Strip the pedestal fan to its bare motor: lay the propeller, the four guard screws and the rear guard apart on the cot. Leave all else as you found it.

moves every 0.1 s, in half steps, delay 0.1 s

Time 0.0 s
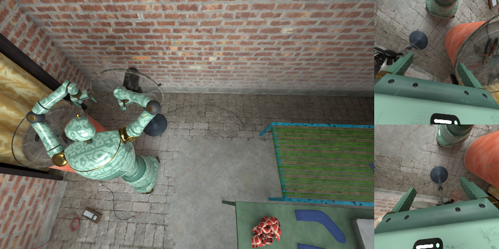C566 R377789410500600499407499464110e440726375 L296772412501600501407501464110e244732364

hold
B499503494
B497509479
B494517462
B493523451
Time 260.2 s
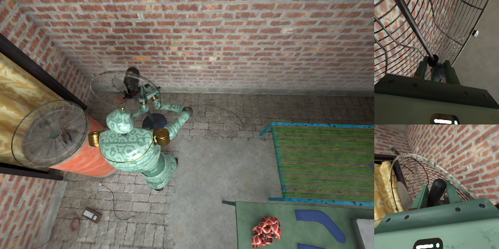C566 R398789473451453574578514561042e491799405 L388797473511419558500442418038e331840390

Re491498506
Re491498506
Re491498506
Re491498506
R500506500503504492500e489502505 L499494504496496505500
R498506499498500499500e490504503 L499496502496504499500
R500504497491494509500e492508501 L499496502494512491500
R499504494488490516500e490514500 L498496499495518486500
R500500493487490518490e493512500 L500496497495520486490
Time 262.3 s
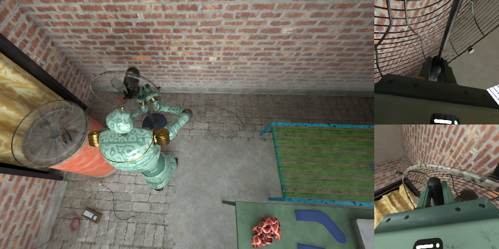C566 R398790471455451575551554566026e490805403 L388798471513419557453445431026e328840390

R500500500502500501512 L498498499
R498498499499502502500
R497500500488506499500 L498500499
R500502503478512499500
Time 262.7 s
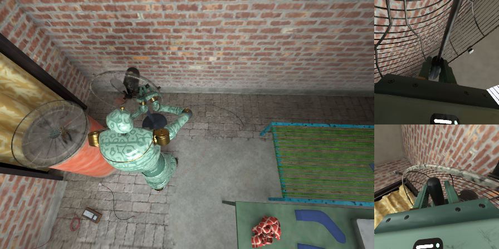C566 R398790471457454577552557563038e489806404 L388798471513419557453445431026e328840390

R502504504473514500500 L498500499
R500504503470512500500
R500504503470512500500e490492510 L500500500
R500504503472512502500
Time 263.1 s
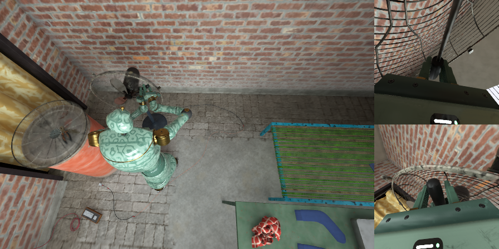C566 R398791472465472589557569545038e488805405 L388798471513419557453444431026e328840390

R499506504470512500500 L501500498
R501506506469512502500
R502504504470512503500
R502506501470512503500
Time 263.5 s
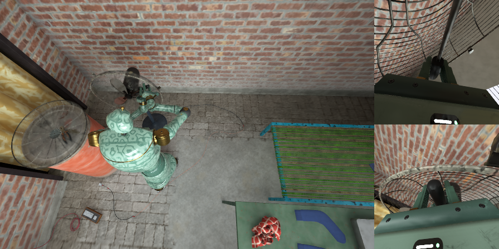C566 R398793473473492596559577523038e484805407 L388798471513419557453444431026e328840390

R502506501469512502500
R500506503470512503500e474494516
R502506501470512503500
R502508501469512505500
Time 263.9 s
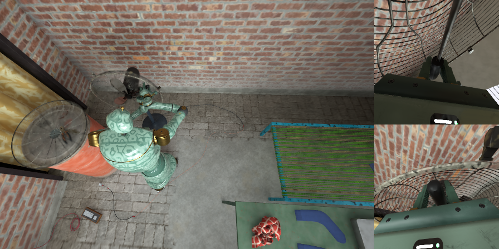C566 R399794473481514597559581500038e479804410 L388798471513419557453444431026e328840390

R500508500469512505500
R500508500469512505500
R501506498471510506500
R501506498473510507500
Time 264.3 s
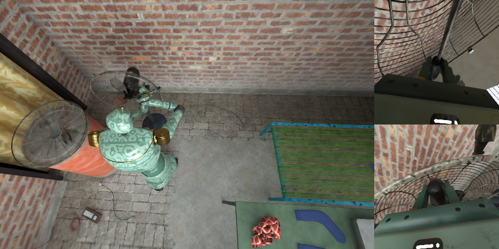C566 R399796473487535593555581477038e472804413 L388798471513419557453444431026e328840390

R501504498482506504500
hold
hold
hold
hold
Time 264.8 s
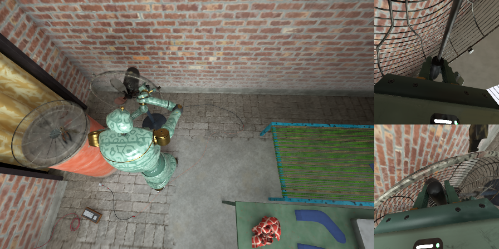C566 R399796473489542590553579470038e470804414 L388798471513419557453444431026e328840390

L501498498
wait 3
R500498500500502500462
hold
R500498497500500500500
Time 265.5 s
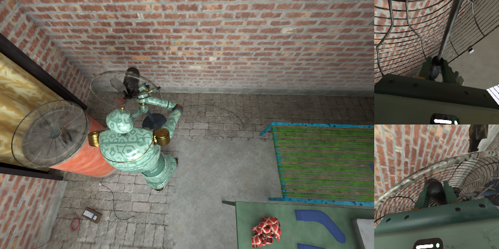C566 R399797473490542590553579469027e470804414 L388798471513419557453445431026e328840390

L502500497
hold
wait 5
L501500498498502499540
L501500498498502499540
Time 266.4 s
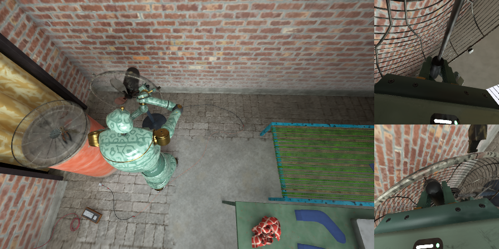C566 R399797473490542590553579469026e469804414 L388798471513419557453445431026e328840390

L501500498500500500540
R498498499 L501500498500500500530
hold
hold
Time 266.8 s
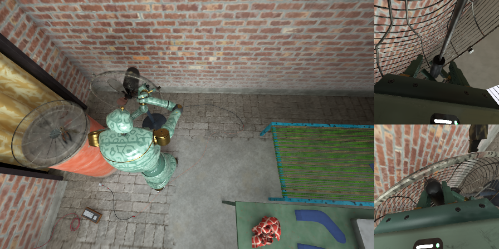C566 R399797473490542590553579469026e470804414 L388798471513419557453444432066e328840390

hold
hold
hold
hold
L497510490
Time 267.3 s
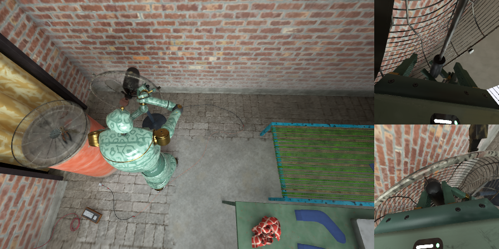C566 R399797473490542590553579469026e470804414 L388798471513419557452444432092e328840390

L493532475
L492546467
L493548465
L496550468497498508500
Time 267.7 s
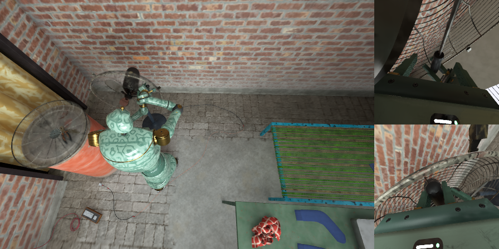C566 R399797473490542590553579469026e470804414 L387805466513419557452444432092e327843385

L501552471489494519500
L503552475483492527500
L504552478480492530500
L505554479480492530500
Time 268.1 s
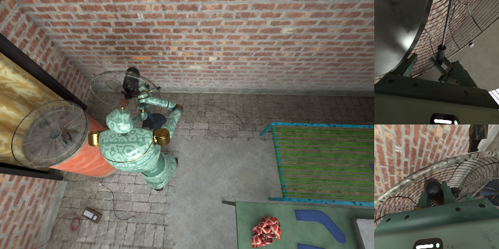C566 R399797473490542590553579469026e470804414 L387817460522427565465432436092e319847378

L506556478480490530500
L505554476480490530500
L504552478480492530500
L504554478479492532500e484514454
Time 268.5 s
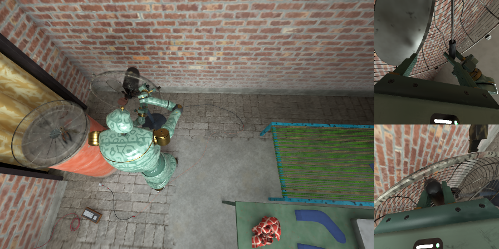C566 R399797473490542590553579469026e470804414 L388829456532445577487417446092e313850369

L504554478479492532500e491516451
Re503494502 L504554478480492530500
L503552480482492531500
L499548482482492531500
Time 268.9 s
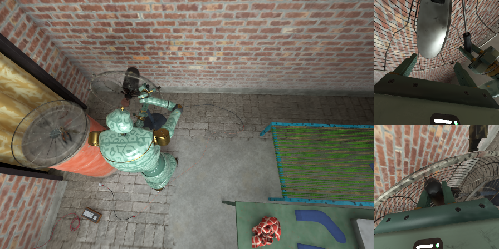C566 R399797473490542590552579469026e470803414 L389841451537465586510409459092e312853359

L495542484480492530500
L492536487480492530500
L489530492482492531500
L484522495485492534500
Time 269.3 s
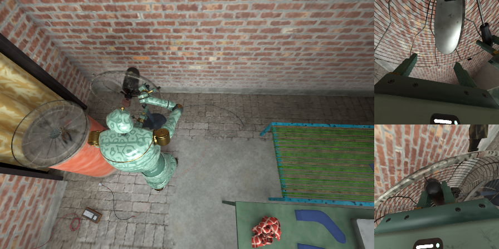C566 R399797473490542590552579469026e470803414 L388850448538487592533409474092e313855349

L481516499489496536500
L476510502492498539500
L474504506492498539500
L471498509490496537500
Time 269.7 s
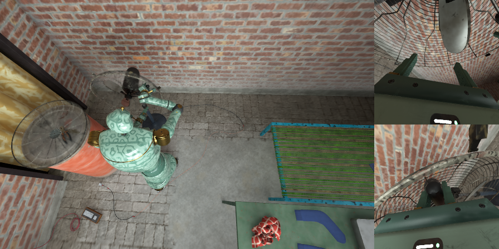C566 R399797473490542590552579469026e470803414 L383853448535504594557420482092e307854352

L467492511490498537500
L465490514492498539500
L464488516493498537500
L464488516491498536500
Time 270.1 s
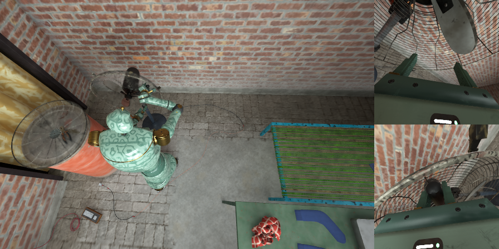C566 R399797473490542590552579469026e470803414 L376851451530520594578438488092e301850360

L463488513490498537500
L463486513490498537500
L463486513491496536500
L462486515491496536500
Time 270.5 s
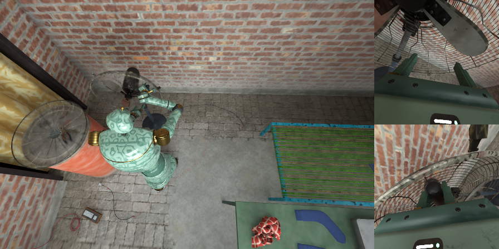C566 R399797473490542590552579469026e470803414 L368848454521533592592461493092e297847367

L462486515491498536500
L462486515491498536500
L463484513491498536500
L463484513491496536500
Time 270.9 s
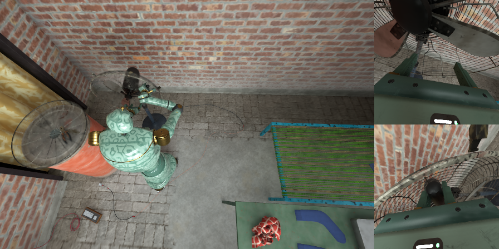C566 R399797473490542590552579469026e470803414 L361846457510542590599484497092e297845371

L462484515493496537500
L462484515493498537500
L462484512491498536500
L461482513490496537500
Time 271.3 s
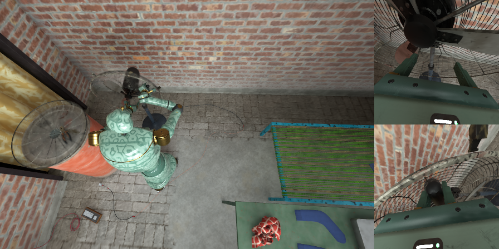C566 R399797473490542590552579469026e470803414 L351842460494548587599515499092e298842378

L461482513490496537500
L461482513491498536500
L462482512491498536500
L471486509494498528500
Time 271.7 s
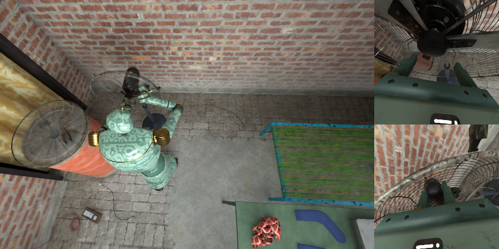C566 R399797473490542590552579469026e470803414 L344839463480551584593538499092e299840382

L486492505498498513500
hold
hold
hold
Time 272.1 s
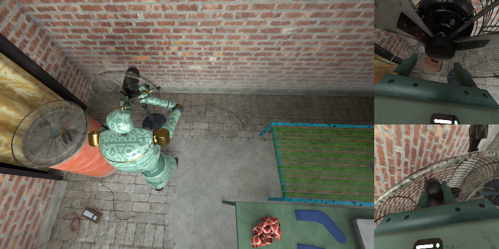C566 R399797473490542590552579469026e470803414 L340837464472550582587549499092e299839384

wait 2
L501502508495498489500
L502504521491498481500
L501502526491498481500
L501500523493498485500
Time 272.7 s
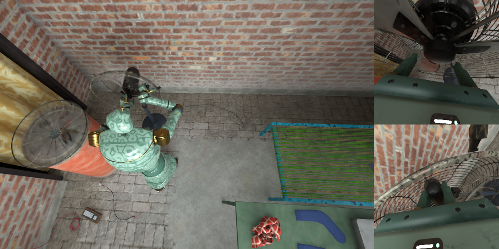C566 R399797473490542590552579469026e470803414 L340838468477556579592540498092e301838386

L501500518497498490500
L501498516
L500498510500500500500
hold
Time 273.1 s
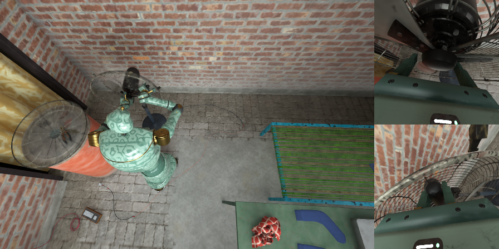C566 R399797473490542590552579469026e470803414 L341838472478559578593536499092e302837388

hold
hold
L500500500500500500474
hold
hold
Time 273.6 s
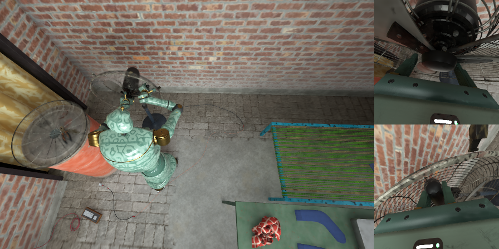C566 R399797473490542590552579469026e470803414 L341838472479559578593536498075e302837388

hold
hold
L498496499500500500492
hold
hold
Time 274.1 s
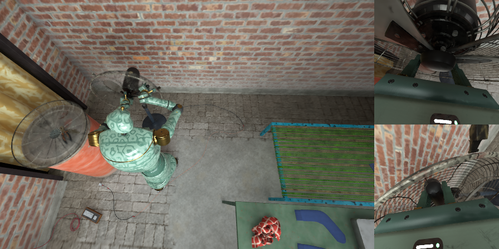C566 R399797473490542590552579469026e470803414 L341838472479559578593536498073e302837388

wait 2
R508492496
R514486495501500498500 L498498499502500501500
R501478491500504493500 L497496498502500511500
R484474488501508488500 L497496498501500518500
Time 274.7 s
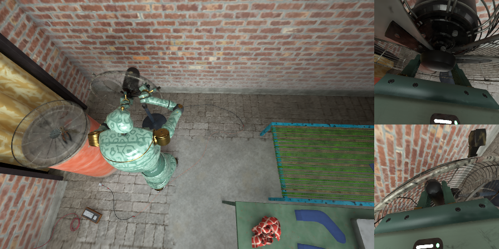C566 R400794472491542590554578469026e470802415 L341838472477558578592540498073e302836388

R473472486501510486500 L496496499502500521500
R475472484502510484500 L496496499502500521500
R475472484502508484500 L494496498501500523500
R476476485502508487500 L497496498500500520500
